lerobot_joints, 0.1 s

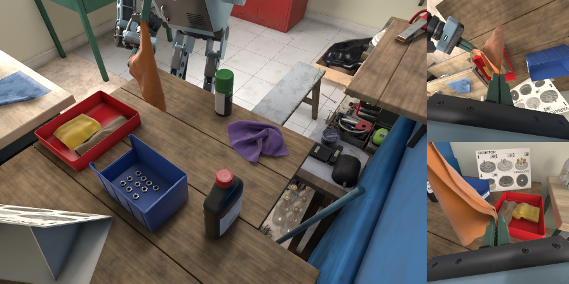R joints 59 -2 -52 110 -28 -79 33, 565 38 173, 95 12 -29, 18 -97 18, 3. L joints 166 24 -130 76 139 -70 164, 593 153 378, 23 -23 -95, 77 63 3, 2. Torso joints 403. Base. Camera 1273 636 750, -61 -25 -75, -37 93 -1
{"right_j1.pos": 58.8, "right_j2.pos": -1.9, "right_j3.pos": -51.6, "right_j4.pos": 110.3, "right_j5.pos": -27.8, "right_j6.pos": -78.8, "right_j7.pos": 33.2, "right_grip.pos": 2, "left_j1.pos": 166.2, "left_j2.pos": 23.7, "left_j3.pos": -129.9, "left_j4.pos": 76.3, "left_j5.pos": 139.0, "left_j6.pos": -70.3, "left_j7.pos": 164.3, "left_grip.pos": 1, "t1.pos": 402.6, "forward.pos": 0.0, "left.pos": 0.0, "turn_left.pos": 0.0}

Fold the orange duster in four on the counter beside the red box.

{"right_j1.pos": 59.6, "right_j2.pos": 0.6, "right_j3.pos": -49.4, "right_j4.pos": 115.7, "right_j5.pos": -18.9, "right_j6.pos": -83.4, "right_j7.pos": 26.4, "right_grip.pos": 0, "left_j1.pos": 164.8, "left_j2.pos": 25.3, "left_j3.pos": -127.2, "left_j4.pos": 78.1, "left_j5.pos": 136.7, "left_j6.pos": -71.6, "left_j7.pos": 162.4, "left_grip.pos": 1, "t1.pos": 403.3, "forward.pos": 0.0, "left.pos": -0.1, "turn_left.pos": 0.0}
